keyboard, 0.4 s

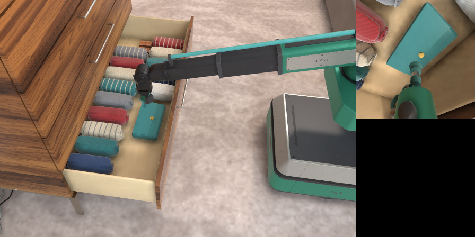R -128 1108 992, 0 100 0, 75 0 66, 40. Camera 1223, 1 77 64, 100 -1 0

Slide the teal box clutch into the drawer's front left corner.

> a2 f52 s3 j1
